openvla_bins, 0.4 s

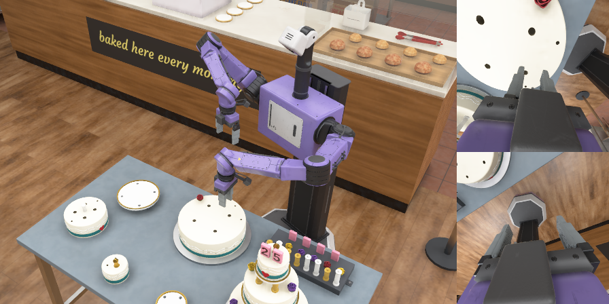R -4 -71 2025, -1 79 62, -63 -48 61, 94. L -11 192 1904, -2 79 62, 55 -51 66, 36. Base. Camera 2202, 1 -79 -62

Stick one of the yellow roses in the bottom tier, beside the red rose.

128 128 128 128 128 128 255 192 153 102 128 128 128 97 128 128 128
